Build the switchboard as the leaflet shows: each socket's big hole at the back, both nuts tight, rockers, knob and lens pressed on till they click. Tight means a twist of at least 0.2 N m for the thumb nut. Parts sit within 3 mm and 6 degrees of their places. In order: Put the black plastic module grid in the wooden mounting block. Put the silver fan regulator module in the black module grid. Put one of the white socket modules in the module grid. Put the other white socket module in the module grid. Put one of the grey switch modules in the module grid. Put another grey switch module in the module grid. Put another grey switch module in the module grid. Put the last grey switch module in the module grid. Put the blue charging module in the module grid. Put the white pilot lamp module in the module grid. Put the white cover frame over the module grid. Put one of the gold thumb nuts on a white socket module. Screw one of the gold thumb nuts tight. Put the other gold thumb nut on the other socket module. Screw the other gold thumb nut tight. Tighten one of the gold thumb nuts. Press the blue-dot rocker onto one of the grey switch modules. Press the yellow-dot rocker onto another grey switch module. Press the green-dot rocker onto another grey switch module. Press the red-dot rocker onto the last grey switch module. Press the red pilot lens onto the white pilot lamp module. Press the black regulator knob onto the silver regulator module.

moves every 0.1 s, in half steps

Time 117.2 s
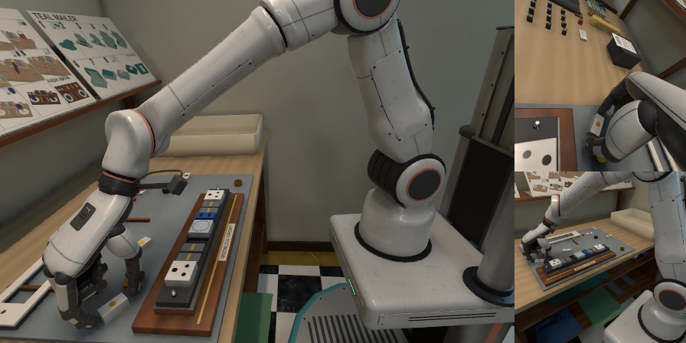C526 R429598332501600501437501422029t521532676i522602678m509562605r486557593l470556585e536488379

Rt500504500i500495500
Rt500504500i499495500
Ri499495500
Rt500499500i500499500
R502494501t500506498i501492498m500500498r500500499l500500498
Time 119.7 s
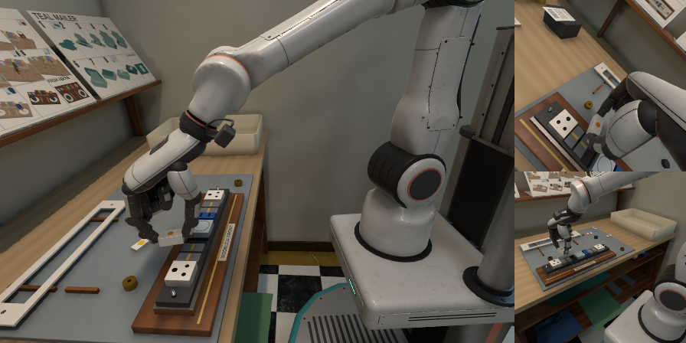C526 R451579354500600499402500481022t521537676i521596678m509564589r486560580l469559572e580481386

R540502536501534498500
R534508534503530500500
R526518525504522498500
R514526514504512498500
R506530505
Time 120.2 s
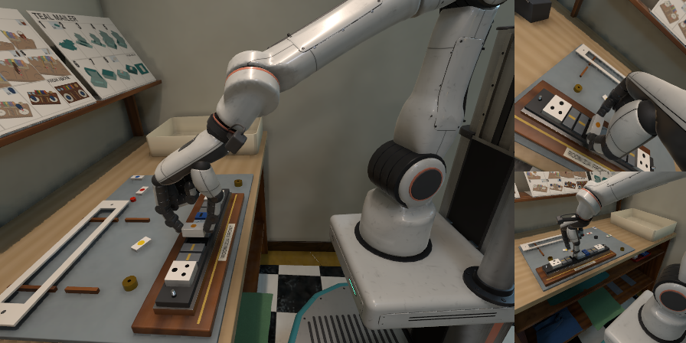C526 R460582362500600499400500508022t521537676i521596678m509564589r486560580l469559572e588482389

R502520501
hold
R502500501
hold
hold
hold
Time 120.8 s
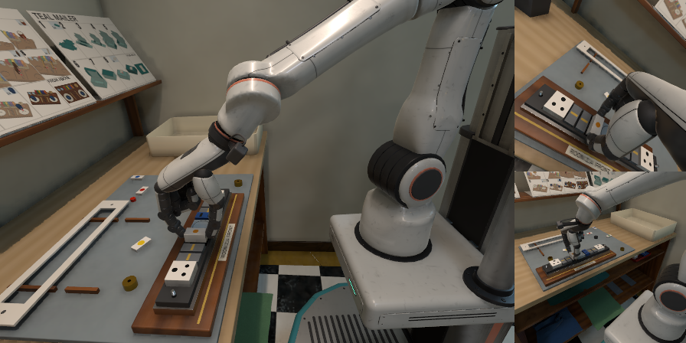C526 R460585362500600500400500508022t521537676i521596678m509564589r486560580l469559572e587482388

R497502500498502499500
R497506500
R499508502500500497500
R499506502
R499504502
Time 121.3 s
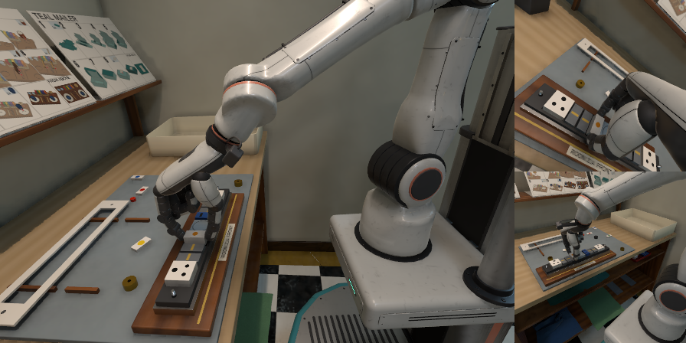C526 R460586362502600500400502509022t521537676i521596678m509564589r486560580l469559572e585481388

R502504501
R502508501
R500508500
hold
R502500501
hold
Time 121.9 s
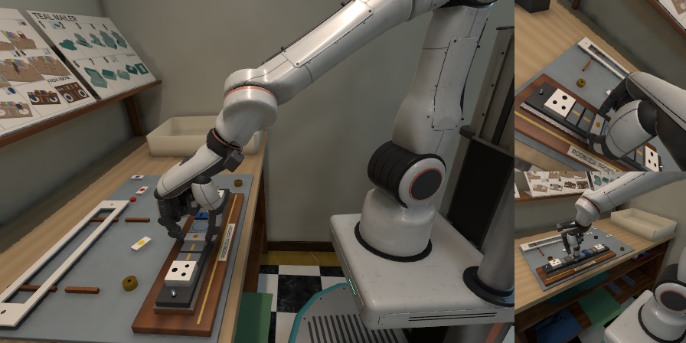C526 R460588362502600500400502508022t521536676i521596678m509564589r486560580l469559572e584481388

hold
hold
Rt501518496r500501499
R500502500
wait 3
Rt500509498i501491498
Rt500499500i500499500
Ri500501500
Rt500499500i500502500
Rt500499500i500503500
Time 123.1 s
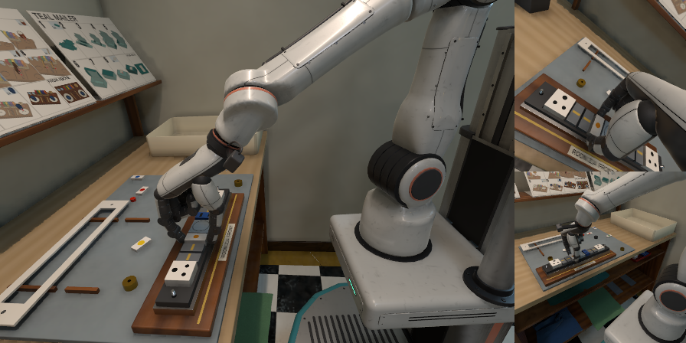C526 R460588362501600500400501509026t521534677i521597678m509564589r486561579l469559572e584481388

Rt500498500i500503500
Rt500494500i500508500m500498506r500498505l501498503
Ri500508500m500497510l501496505
Ri500505500m500498511r500496506l501498507
Ri500500501m500500508r500498507l500499505
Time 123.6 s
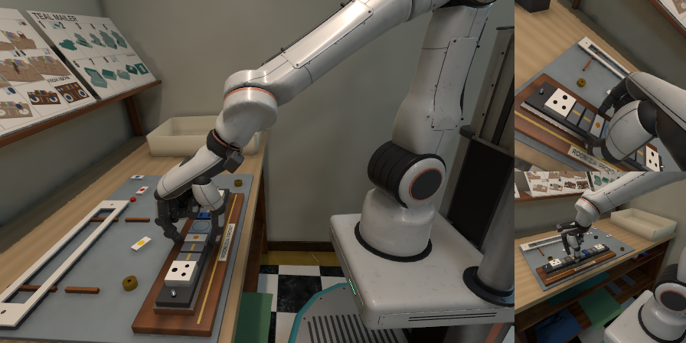C526 R460588362502600500400502508035t521528677i521606678m509561599r486558585l469556578e584481388

R500488503i500499500m500501505r500499506
R500470503m500500503r500501505l501500502
R500458500m500500502r500500503l501500502
R500458500r500500503l501500503
R500468500
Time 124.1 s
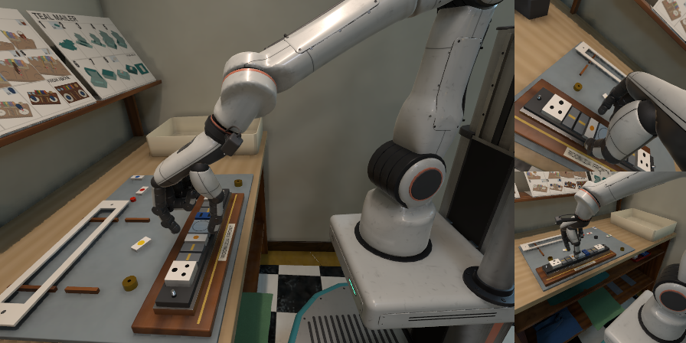C526 R460581362501600500400501509035t521527677i521606678m509562605r486557593l470556583e587482388

R502484501l500500502
hold
hold
hold
Rt500496501i501506502m499500506
Rt500483502i502515502m498502527
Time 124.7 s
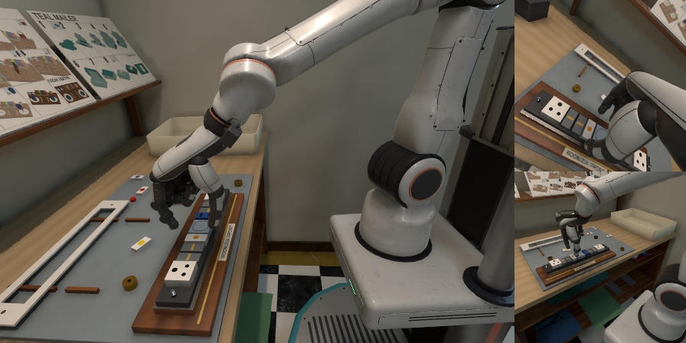C526 R460579362502600500400502509040t521524677i522610679m508561610r486557594l470556585e588482389

R500498500t501474502i506528502m497531559
Rt501465498i509530499m499577562
Rt500475496i507523496m501572537
Rt500486497i506512497m503544508
Rm502520500
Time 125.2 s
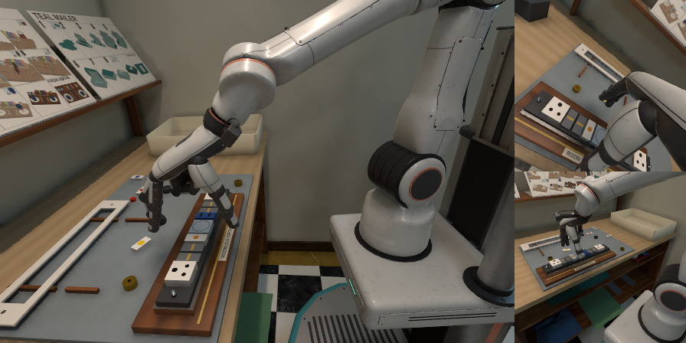C526 R460579362502600500400502508136t521485675i533646678m509640678r486557594l470556585e587482389

Rm501511500
hold
R498500503t500502501i500497501m500497500
R481500505t500508502i500491501m500491500
R458500508t500512502i500488501m500489500
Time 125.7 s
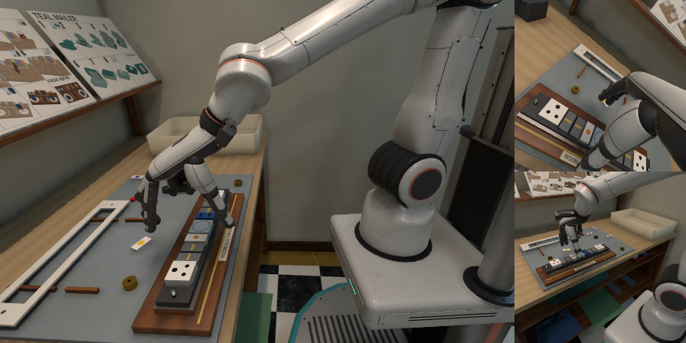C526 R457579363502600500400502508130t521489676i533640679m509642678r486557594l470556585e586482388

R433500511t500513501i500490500m500489500
R413498513499500502500i500490500m500489500
R401498516i500490500m500489500
R397500518i500492500m500495500
R395500517t500502498i500498500m500495500
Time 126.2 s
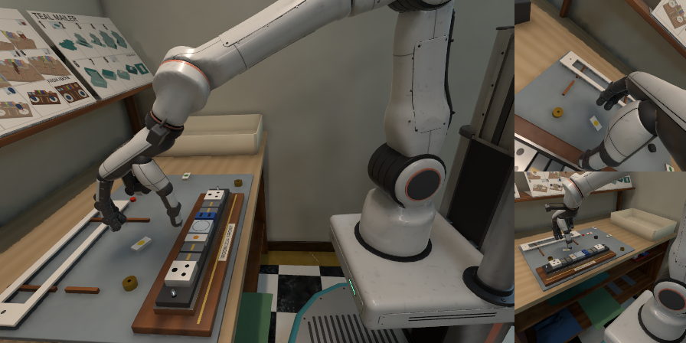C526 R432579366503600499400503508104t522501677i533625679m509627678r486557594l470556585e563481384

R396498515t500508499i500498499
R394496516501500506500t500501500i500500499r500500499
R397498518t500507501i500494500m500495500r500500497l501500497
R397498518t500503500i500499500m500500499r499500500l501500500
R395498517t500507500i500497500m500498499r499500500l501500500
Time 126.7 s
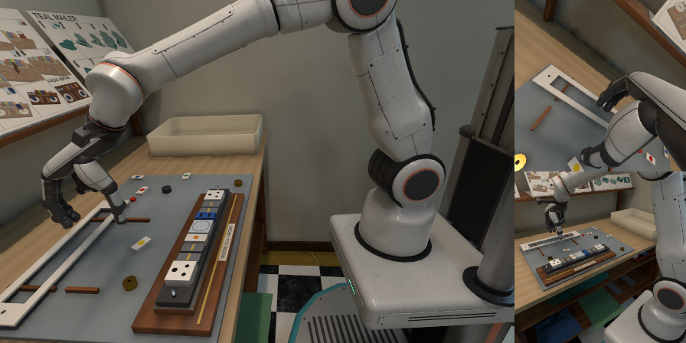C526 R403579370503600500400503508091t522510677i533622678m509622678r486557593l470556584e537488382

R399502515t500498499i500502500m500502500r500500502l500500502
R408508514t500499499r500500501l500500501
R435528512
R461546508
R482550504
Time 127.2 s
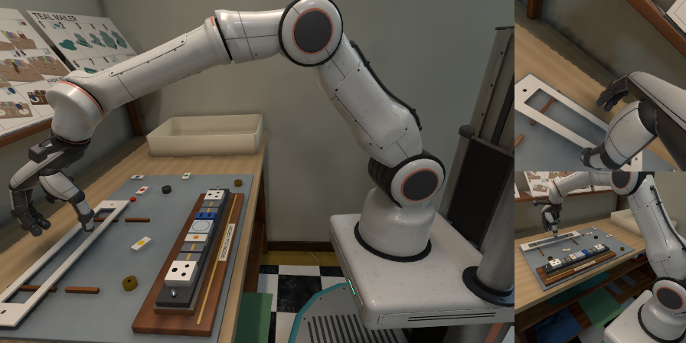C526 R384587373502600500400502508093t522509676i533623678m509623678r486557594l470556585e518499382

R496540502
R503520500
hold
R503498500
hold
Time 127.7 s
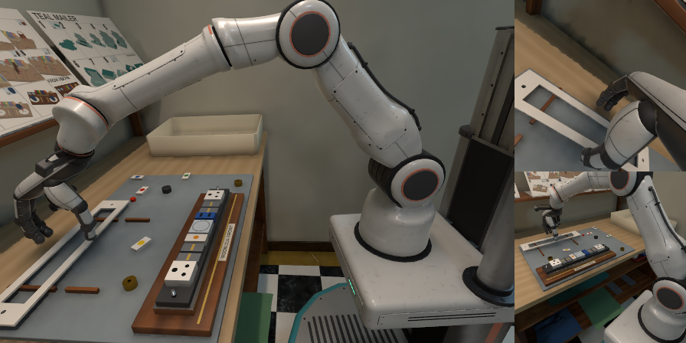C526 R384591373501600500400501508093t522509676i533623678m509623678r486557594l470556585e517500382

R502500501502500501500
R502510501
R503522500500502503500
R503528500
R502524501
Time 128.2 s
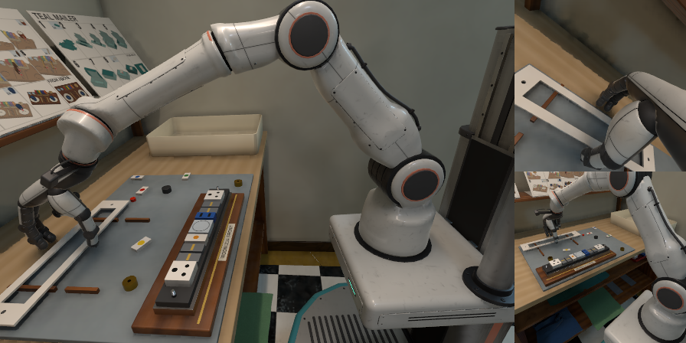C526 R384596373499600500400499509093t522509676i533623678m509623678r486557594l470556585e516500382

R502518501
R502510501
R502504501
hold
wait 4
R503496500
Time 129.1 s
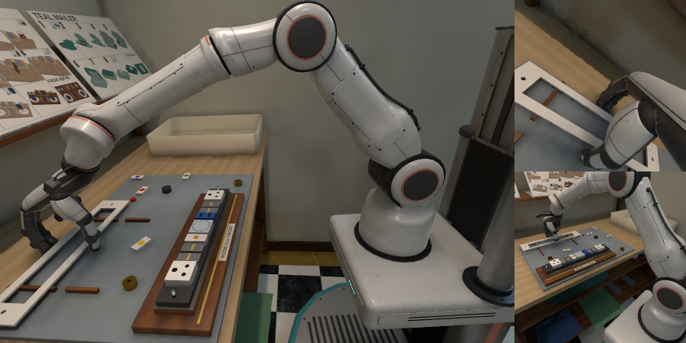C526 R384599373499600500400499509093t522509676i533623678m509623678r486557594l470556585e515501382

hold
hold
hold
Rt500505501i500497500m500497500
Rt500507501i500495500m500495500
Ri500495500m500495500
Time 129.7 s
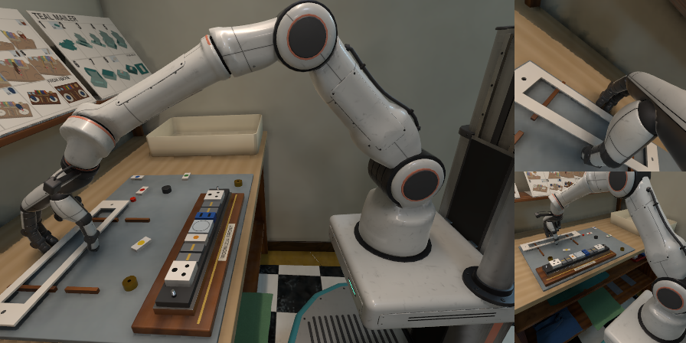C526 R384599373499600500400499509085t522514677i533620678m509621678r486557594l470556585e515501382

Rt499504500i500495500m500495500
Ri500495500m500495500
Rt500498500i501500500m500499500
Rt501506500i500498500m500498500r500500498l500500499
Rt501514499i499495500m500495499r500500496l501500496
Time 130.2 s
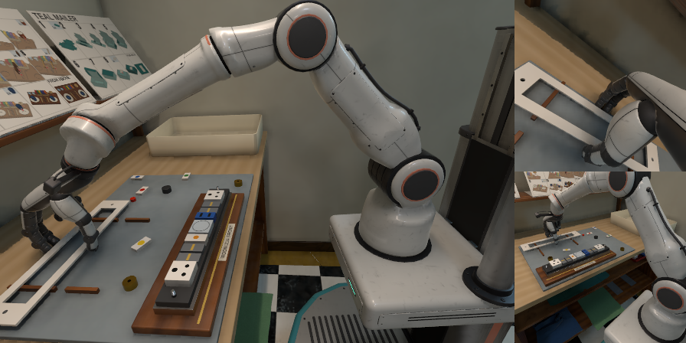C526 R384599373499600500400499509080t521515677i534616678m509617678r486557594l470556585e515501382

Rt501519498i499491499m500492498r500500496
R502494501r500500496l501501496
R502490501t501519498i500489499m500489498r500500496l501501496
R502484501r500501496
R502480501r500501496l500501497
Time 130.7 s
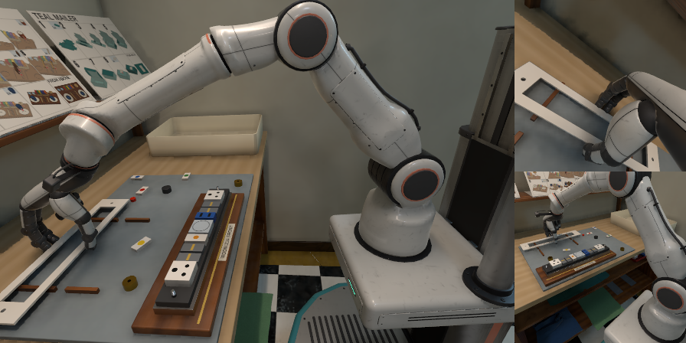C526 R384597373499600500400499509077t522518677i534615678m509616678r486557587l470557578e516501382

R502474501r500501496l500501497
R502468501
R502460501r500501497l500501497
R504452501
R513442500r499502498l500501498
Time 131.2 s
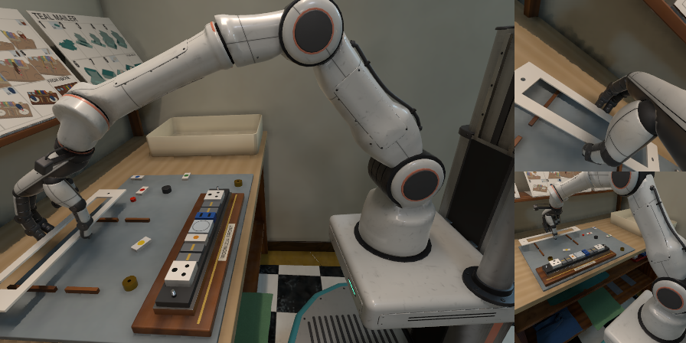C526 R384590373499600500400499509077t522517677i534615678m509616678r486558582l469558574e518499382

R526440500
R557452499
R587476499r500502498
R601492498
R605496499
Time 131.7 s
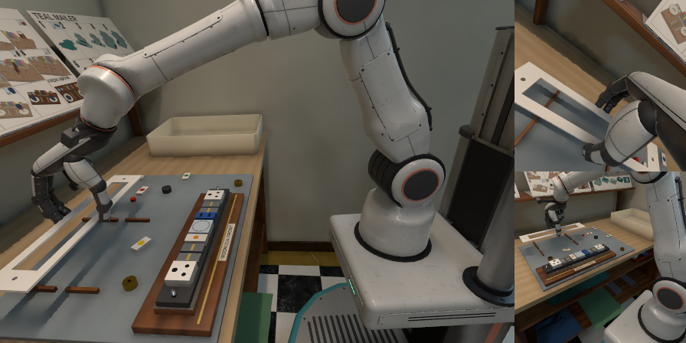C526 R401579373498600500400498509077t522517677i534615678m509616678r486561579l469559572e535489383

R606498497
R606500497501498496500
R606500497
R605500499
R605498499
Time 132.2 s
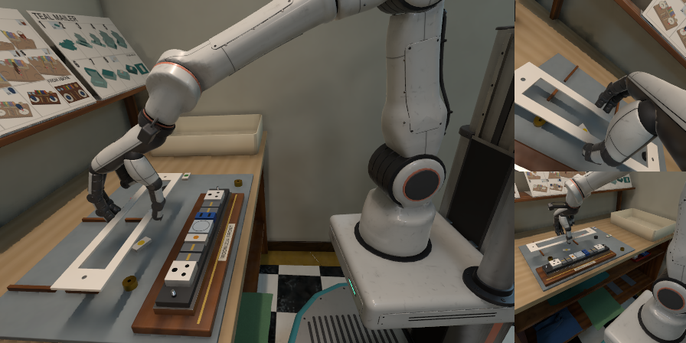C526 R429579372498600501400498508077t522517677i534615678m509616678r486561579l469559572e561481384

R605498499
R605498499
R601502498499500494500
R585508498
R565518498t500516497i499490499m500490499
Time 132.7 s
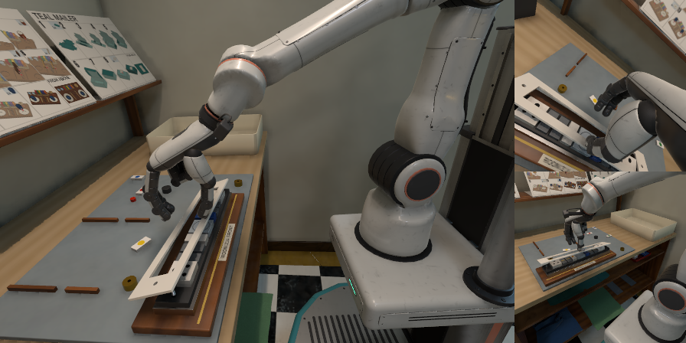C526 R456579372498600500400498509051t523534675i533606677m509606676r486561579l469559572e588482387

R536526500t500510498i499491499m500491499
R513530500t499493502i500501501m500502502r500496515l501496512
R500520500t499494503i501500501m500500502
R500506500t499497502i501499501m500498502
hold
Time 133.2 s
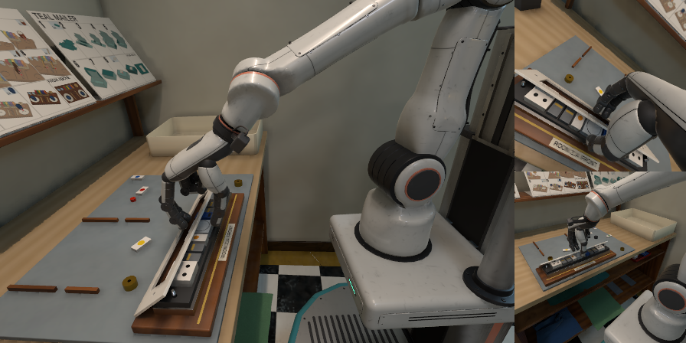C526 R461584371500600500400500508045t522535677i534601678m509601678r486557594l470555584e590482387

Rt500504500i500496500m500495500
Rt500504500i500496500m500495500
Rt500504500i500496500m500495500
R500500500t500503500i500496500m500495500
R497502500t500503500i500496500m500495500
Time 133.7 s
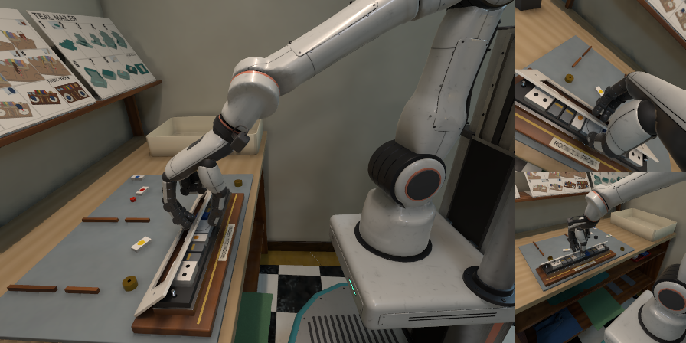C526 R461584371500600500400500508032t522541676i534594678m509593678r486557594l469555584e590482387

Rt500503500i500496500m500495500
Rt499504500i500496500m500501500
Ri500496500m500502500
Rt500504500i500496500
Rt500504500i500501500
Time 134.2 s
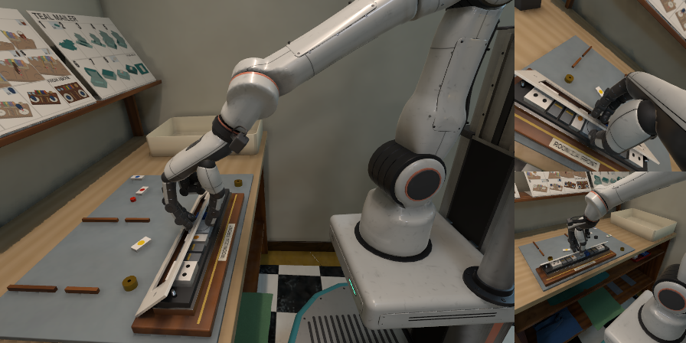C526 R461584371500600500400500508023t521546677i534589678m509591678r486557594l469555584e589482387

Rt500504500
R502498501t500497500i500501500m500498500
R497486500t500488500i500505500m500504500
R492468501t500483500i500510500m500510500
R460466502t500483500i500515500m500515500
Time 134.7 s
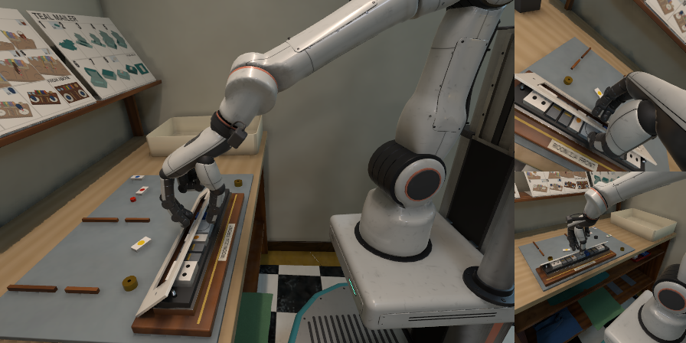C526 R460581371500600500400500508038t521537677i534595678m509596678r486557594l470555584e590482387

R424482504t500484500i500517500m500516500
R398496504t500484500i500517500m500516500
R392500504t500483500i500516500m500516500
R391498503i500511500m500511500
R388498504m500506500
